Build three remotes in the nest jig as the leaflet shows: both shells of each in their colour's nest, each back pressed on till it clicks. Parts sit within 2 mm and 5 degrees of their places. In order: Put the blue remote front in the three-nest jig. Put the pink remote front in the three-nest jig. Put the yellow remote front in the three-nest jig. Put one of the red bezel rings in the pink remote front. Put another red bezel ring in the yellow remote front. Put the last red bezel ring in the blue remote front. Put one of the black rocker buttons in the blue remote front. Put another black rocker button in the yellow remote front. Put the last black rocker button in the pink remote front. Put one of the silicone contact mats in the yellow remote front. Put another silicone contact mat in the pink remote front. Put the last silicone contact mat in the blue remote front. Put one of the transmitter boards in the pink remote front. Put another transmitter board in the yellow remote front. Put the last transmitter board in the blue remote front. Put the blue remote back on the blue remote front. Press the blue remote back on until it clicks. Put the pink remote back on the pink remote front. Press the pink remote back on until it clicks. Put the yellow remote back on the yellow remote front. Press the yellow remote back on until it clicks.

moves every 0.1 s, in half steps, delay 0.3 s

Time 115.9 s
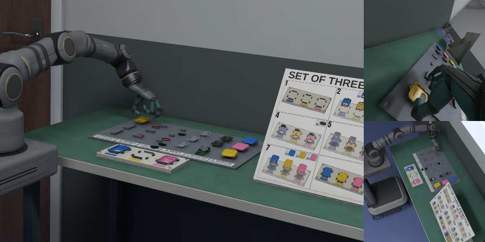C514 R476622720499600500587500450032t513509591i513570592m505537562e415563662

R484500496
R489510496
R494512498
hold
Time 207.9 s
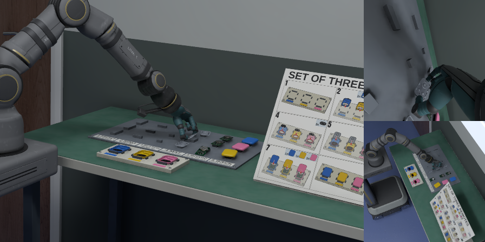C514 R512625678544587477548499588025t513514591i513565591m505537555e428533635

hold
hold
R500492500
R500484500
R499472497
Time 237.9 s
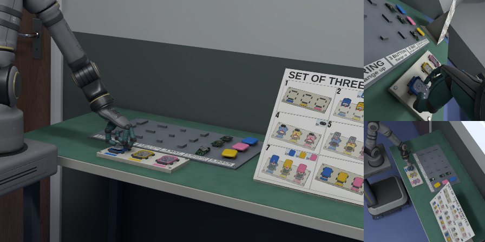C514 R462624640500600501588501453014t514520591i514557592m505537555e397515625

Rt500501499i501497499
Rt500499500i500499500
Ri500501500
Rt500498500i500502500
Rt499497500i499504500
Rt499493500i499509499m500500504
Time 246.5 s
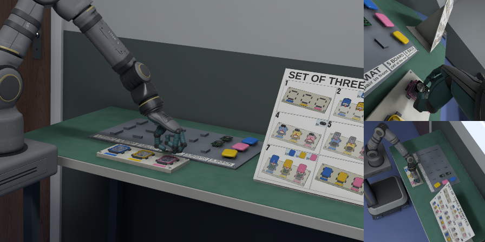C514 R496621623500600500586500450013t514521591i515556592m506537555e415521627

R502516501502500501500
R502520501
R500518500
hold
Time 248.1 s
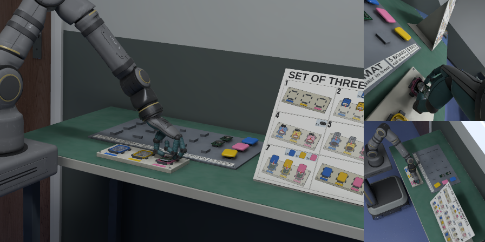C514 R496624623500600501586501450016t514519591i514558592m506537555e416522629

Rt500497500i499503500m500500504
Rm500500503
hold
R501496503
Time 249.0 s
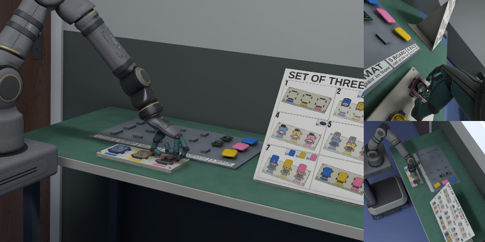C514 R496624624500600501586501450031t513510591i513570591m505537562e416522629

hold
hold
hold
R501500503500496500500t501505499i501495500
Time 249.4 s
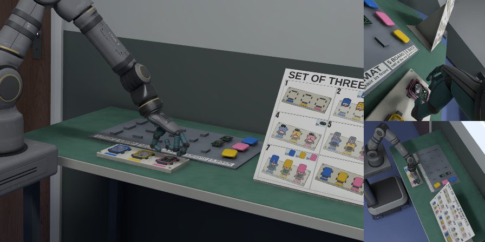C514 R496622623500600501586501450031t513509591i513570591m505537562e415521627

R503500503500494500500t501509499
R505500504498492499500t501506500i501495500
R505498504498492499500i500495500
Rt500501500i500495500
R503498503500496500500
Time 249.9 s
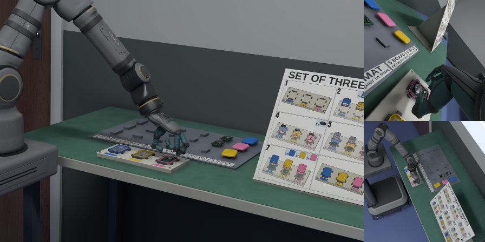C514 R496621624500600500587501452023t513515590i514565591m505537562e415521627

R502500501t500501500
Rt500499500
Rt501502499i501495499m500500499
Rt500501500i500499500m499500500
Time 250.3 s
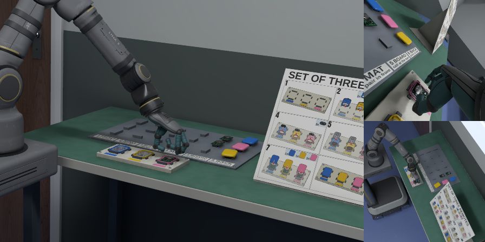C514 R497621624500600500589500454019t513517590i514560591m505537562e415521627

Rt500503499i500498499
R500508500500498500500t500501500i500502500m500500501
R500516500
R500518500502498501500i500502501
R501516503
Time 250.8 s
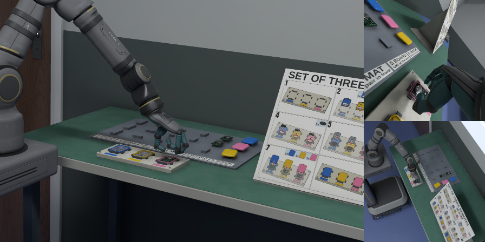C514 R497621624500600500589500455016t514519590i514558591m505537562e415521627

hold
hold
hold
R500500500
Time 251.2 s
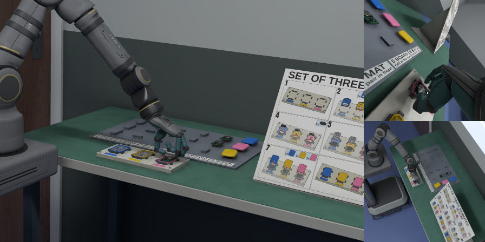C514 R497624624500600500590501455016t514519590i514560591m505537563e416522628

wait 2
Rt500505500i500495500
hold
Rt501504500i501495500
Ri501495500
Ri501495500
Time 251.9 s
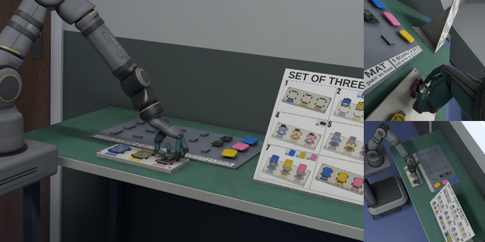C514 R497624624500600501590501456015t514520590i514559592m505537563e416522629

Rt500502500i500495500
Rt500499500i500499499
Rt500501499i500499499m500500498
Rm500500497
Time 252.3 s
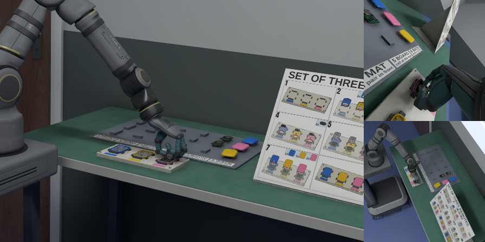C514 R497624624500600501590501456008t515524590i515553592m505537563e416522629

Rt500503499i500497499
Rm500500497
hold
Rm500500498
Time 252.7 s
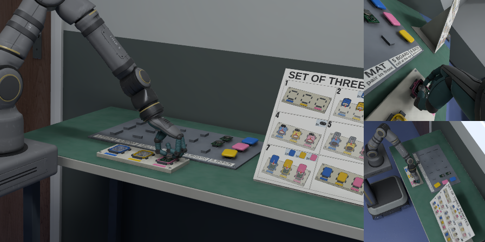C514 R497624624500600501590501456008t515524590i515552591m505537561e416522629

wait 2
R500498500
R500496500
R502494501
R502490501
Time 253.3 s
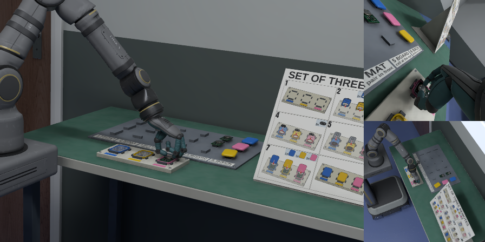C514 R497624624500600501590501456008t515524591i515552592m505537557e416522629

R502488501
R500486500
R500488500
R500490500
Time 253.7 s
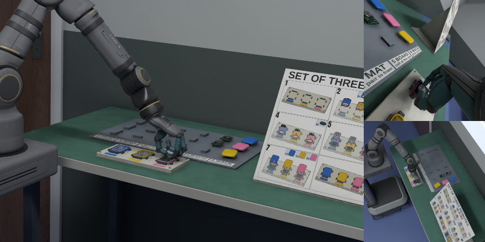C514 R497623624500600501590501456008t515524591i515552592m505537557e416522628

hold
hold
hold
hold
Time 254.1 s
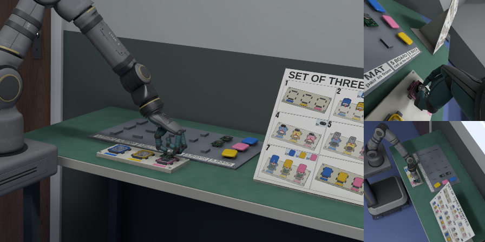C514 R497621624500600501590501456008t515524591i515552592m505537557e415521627

R500494500
R500490500
R502484501
R505484504
R515488517
R528494532
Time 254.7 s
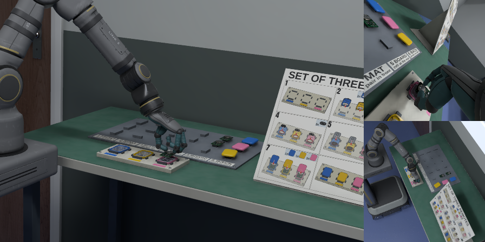C514 R497621624500600501590501456008t515524591i515552592m505537557e415520626

R547498555
R564498572
R574500587
R578502592
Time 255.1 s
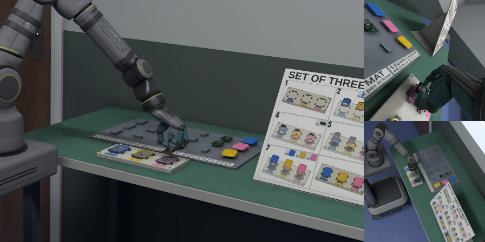C514 R498619626500600501590501456008t515524591i515552592m505537557e415520626

R578504592
R577508590
R566512577
R553516563
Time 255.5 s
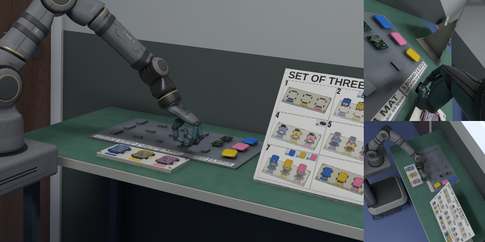C514 R508618637499600500589501455008t515524591i515552592m505537557e423527631

R533516541499500497500
R519514522
hold
hold
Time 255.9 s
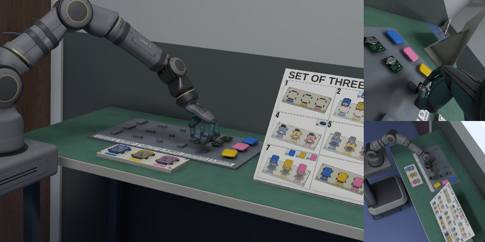C514 R520620651499600500589501455008t515524591i515552592m505537557e431537636

hold
R500500500
hold
hold
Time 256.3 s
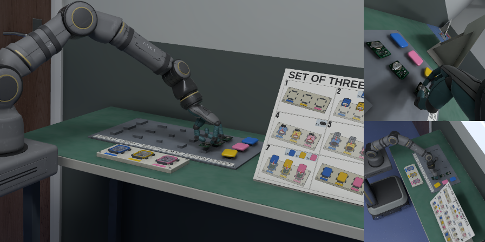C514 R523622654500600500589500455008t515524591i515552592m505537557e433540638

R501506498502498501500e505498491
R499514497
R499518497502498501500
R501516498
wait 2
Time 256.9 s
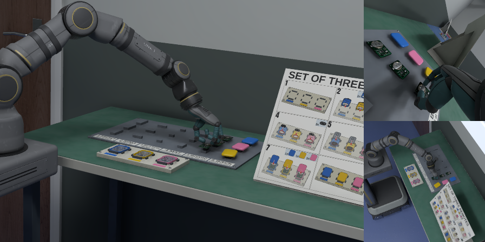C514 R523623654500600500590500456008t515524591i515552592m505537557e433540637

R500502500
hold
hold
Rt499501499i500498499
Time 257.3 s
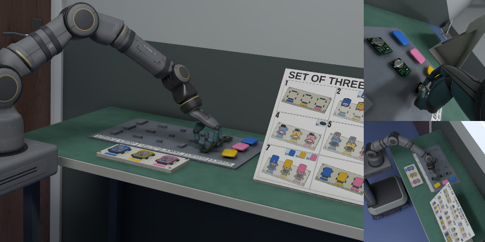C514 R523625654500600501590500456008t515524591i515552592m505537557e434541637

Rt500501500i500499500
Rt500499500i500501500
Rt500498500i500502500
Rt500497500i500503500
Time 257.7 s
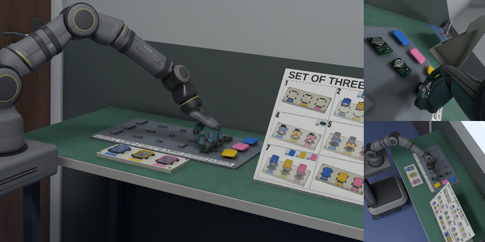C514 R523625654500600501590500456008t515524591i515552592m505537557e434541637

Rt499493500i499508500m500500502
Rt499489501i499512500m500500503
Rt498488501i498514499m500500504
Rt498493500
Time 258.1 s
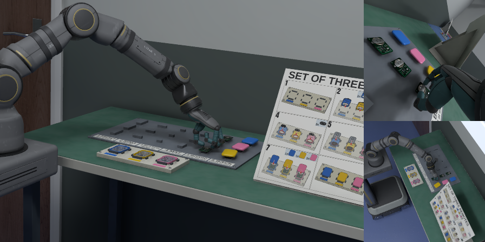C514 R523625654500600501590500456010t514522591i515554592m505537557e434541637

Rm500500502
hold
Rt501499500
R500494500
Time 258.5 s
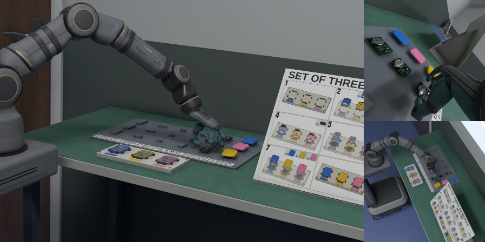C514 R523625654500600501590500456030t512510591i513569591m505537562e434541637

R500488500
R500482500
R500482500
R500486500
hold
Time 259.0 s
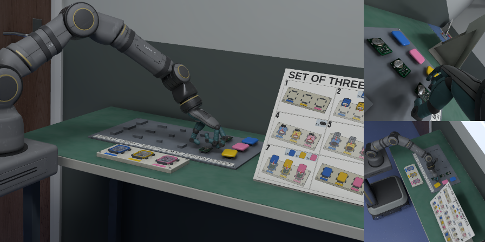C514 R523624654500600501590500456031t513509591i513570591m505537562e434540637

hold
hold
hold
R498494499
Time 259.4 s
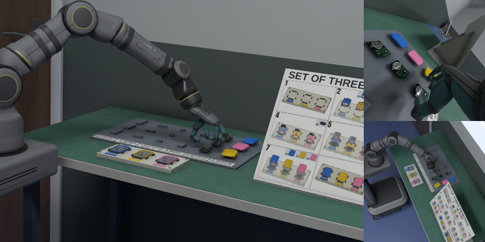C514 R523622654500600501590500456032t513509591i513570591m505537562e433539636

R495488496
R480482479
R461478457
R435482425
R412488399
R397496385
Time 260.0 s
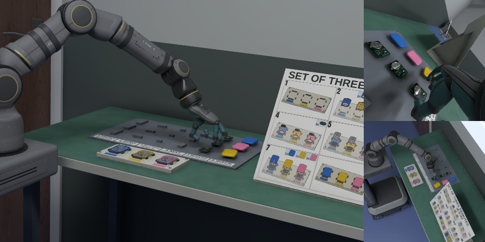C514 R522621653500600501590500456032t513509591i513570591m505537562e432538636

R392500381497502501500
R402508393
R421512416
R448516446
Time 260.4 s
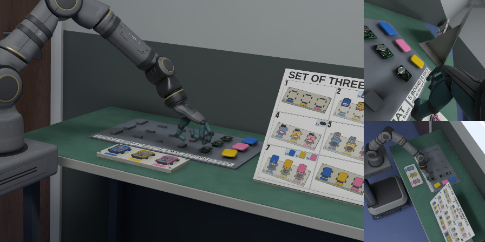C514 R512618642501600501590500456032t513509591i513570591m505537562e423527631

R473514470
hold
hold
hold
